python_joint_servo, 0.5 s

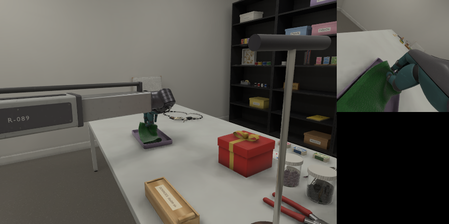R joints 30 87 243 55 -78 -86, 778 -226 69, 21 23 -95, 64 70 32, 0, tips 24 48 117, 21 65 123, 4 57 122, -13 55 120, -27 57 107. Torso joints 513. Camera -167 -665 379, 92 32 -23, 32 -95 -4
arm.servo_j([0.523, 1.517, 0.243, 0.966, -1.363, -1.495])
arm.gripper.move(0.000)
arm.move_thumb(0.024, 0.048, 0.117)
arm.move_index(0.021, 0.065, 0.123)
arm.move_middle(0.004, 0.057, 0.122)
arm.move_ring(-0.013, 0.055, 0.120)
arm.move_little(-0.027, 0.057, 0.107)
torso.move(0.513)

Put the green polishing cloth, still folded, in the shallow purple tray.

arm.servo_j([0.509, 1.459, 0.238, 1.035, -1.275, -1.529])
arm.move_thumb(0.019, 0.064, 0.109)
arm.move_index(0.020, 0.046, 0.118)
arm.move_middle(0.004, 0.050, 0.119)
arm.move_little(-0.027, 0.057, 0.108)
